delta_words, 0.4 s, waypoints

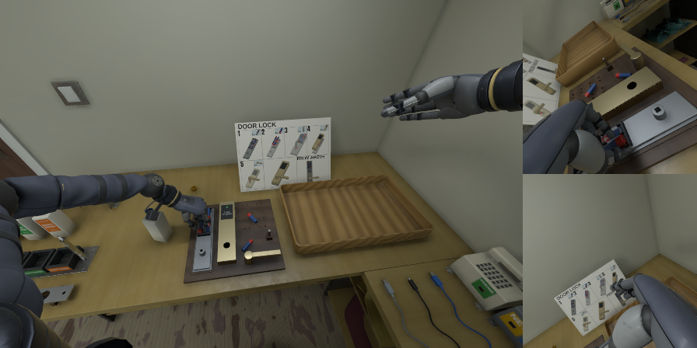R 259 172 398, -78 52 34, 50 19 85, 96, tips 15 -12 123, 21 106 124, 4 106 125, -13 107 122, -28 104 102. L -221 621 413, 1 100 -9, -99 0 -17, 6, tips 15 -32 124, 15 -62 126, 7 -45 63, -10 -42 56, -22 -42 50. Camera 1470, 0 67 75, 100 0 0

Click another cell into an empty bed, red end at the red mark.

R right 0 L up 5 away 7 close 6t500491500i501510500m499502511r500502510l501503509
